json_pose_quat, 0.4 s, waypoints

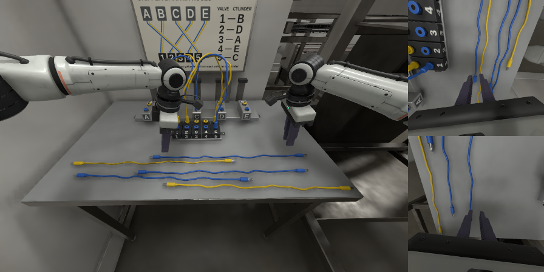R 526 -325 76, -1 -24 -97, 100 -9 2, 21. L 496 144 73, -3 25 -97, -97 -22 -3, 21. Base. Head 0 43. Camera 153 0 443, 73 0 -68, 0 -100 0
{"right": {"position": [0.526, -0.325, 0.076], "rotation": [0.086, 0.733, 0.669, -0.083], "gripper": 0.021}, "left": {"position": [0.496, 0.144, 0.073], "rotation": [0.089, -0.777, 0.617, 0.087], "gripper": 0.021}, "base": [0.000, 0.000, 0.000], "head": [0.000, 0.749]}

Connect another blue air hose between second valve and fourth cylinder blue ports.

{"right": {"position": [0.505, -0.356, 0.055], "rotation": [0.154, 0.686, 0.695, -0.151]}, "left": {"position": [0.496, 0.159, 0.056], "rotation": [0.156, -0.694, 0.685, 0.156]}}
